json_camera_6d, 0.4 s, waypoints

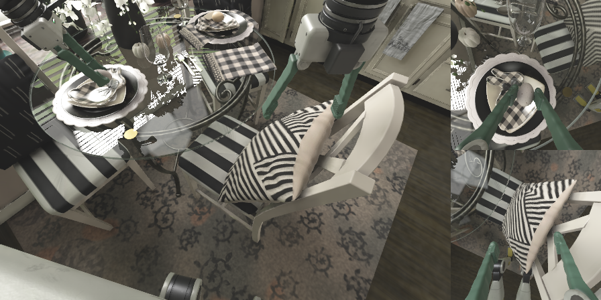R 152 -79 382, 0 52 85, 100 -1 1, 124. L -346 -207 532, 27 38 88, 44 76 -47, 36. Camera 432, 0 -53 -85
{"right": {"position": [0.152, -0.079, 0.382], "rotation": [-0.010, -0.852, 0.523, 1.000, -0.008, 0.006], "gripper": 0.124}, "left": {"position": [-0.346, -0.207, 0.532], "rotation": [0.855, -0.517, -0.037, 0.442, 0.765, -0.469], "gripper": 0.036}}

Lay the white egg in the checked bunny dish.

{"right": {"position": [0.152, -0.079, 0.382], "rotation": [-0.010, -0.852, 0.524, 1.000, -0.008, 0.005], "gripper": 0.124}, "left": {"position": [-0.389, -0.207, 0.542], "rotation": [0.859, -0.512, -0.029, 0.441, 0.765, -0.469], "gripper": 0.031}}
